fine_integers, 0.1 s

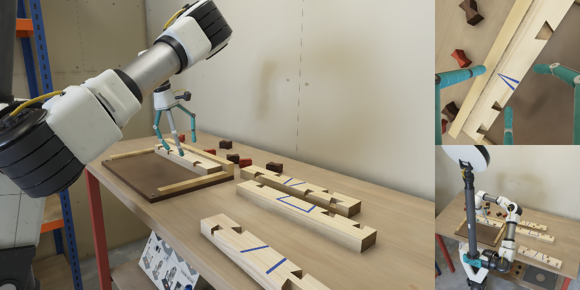R 550 201 926, 29 -1 -96, -96 0 -29, 93, tips 0 -48 199, 46 29 199, -47 30 199. Base. Camera 24 -739 1215, 56 78 -26, 81 -59 -2
55006,20134,92634,-20659,20666,-3121,9321,0,-4824,19937,4638,2940,19927,-4739,2957,19932,0,0,0

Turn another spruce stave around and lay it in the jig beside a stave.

56766,14123,93900,-21371,21186,-1982,9354,0,-5154,19934,4524,2672,19926,-4626,2689,19931,-9,11,2
